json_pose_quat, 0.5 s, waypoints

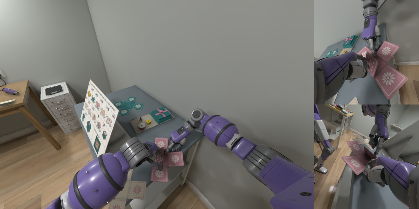R 463 -249 1, -6 9 -99, 5 99 9, 0, tips 33 78 95, 29 111 121, 6 40 64, -10 37 58. L 420 -91 45, -8 6 -99, -79 60 10, 0, tips 33 -78 94, 29 -110 121, 5 -41 64, -10 -38 58. Base. Camera 157 -29 575, 76 -27 -60, -34 -94 0
{"right": {"position": [0.463, -0.249, 0.001], "rotation": [0.031, -0.026, -0.998, -0.045], "gripper": 0.000, "thumb": [0.033, 0.078, 0.095], "index": [0.029, 0.111, 0.121], "middle": [0.006, 0.040, 0.064], "ring": [-0.010, 0.037, 0.058]}, "left": {"position": [0.420, -0.091, 0.045], "rotation": [0.022, 0.445, -0.894, -0.046], "gripper": 0.000, "thumb": [0.033, -0.078, 0.094], "index": [0.029, -0.110, 0.121], "middle": [0.005, -0.041, 0.064], "ring": [-0.010, -0.038, 0.058]}, "base": [0.000, 0.000, 0.000]}

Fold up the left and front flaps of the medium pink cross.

{"right": {"position": [0.461, -0.250, -0.002], "rotation": [0.032, -0.029, -0.999, -0.034], "gripper": 0.001, "index": [0.029, 0.106, 0.123], "ring": [-0.010, 0.038, 0.059]}, "left": {"position": [0.428, -0.075, 0.049], "rotation": [0.022, 0.445, -0.894, -0.045], "thumb": [0.033, -0.079, 0.094], "index": [0.028, -0.110, 0.121], "middle": [0.005, -0.040, 0.064]}}
